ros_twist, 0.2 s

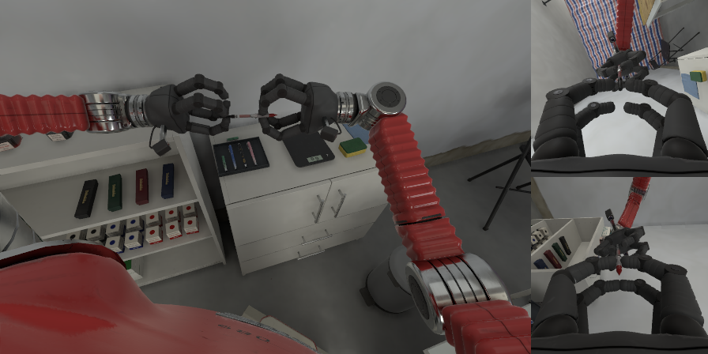R 415 230 1225, -50 87 0, 1 0 100, 2, tips 18 -9 130, 18 9 131, -18 6 129, -18 -6 129. L 390 273 1230, 50 -87 2, 34 18 -92, 12, tips 18 14 131, 18 -14 131, -18 -13 131, -18 14 131. Camera 83 36 1490, 56 30 -77, 47 -88 0

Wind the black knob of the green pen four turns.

right_twist: {linear: {x: 0.000, y: 0.000, z: 0.000}, angular: {x: 0.00, y: 0.00, z: 0.00}}
right_gripper: {position: 0.000}
right_thumb: {thumb_x: 0.000, thumb_y: 0.000, thumb_z: 0.000}
right_index: {index_x: 0.000, index_y: 0.000, index_z: 0.000}
right_middle: {middle_x: 0.000, middle_y: 0.000, middle_z: 0.000}
right_ring: {ring_x: 0.000, ring_y: 0.000, ring_z: 0.000}
left_twist: {linear: {x: 0.006, y: 0.001, z: -0.032}, angular: {x: -0.98, y: 1.72, z: -0.03}}
left_gripper: {position: 0.011}
left_thumb: {thumb_x: 0.000, thumb_y: 0.000, thumb_z: 0.000}
left_index: {index_x: 0.000, index_y: 0.000, index_z: 0.000}
left_middle: {middle_x: 0.000, middle_y: 0.000, middle_z: 0.000}
left_ring: {ring_x: 0.000, ring_y: 0.000, ring_z: 0.000}
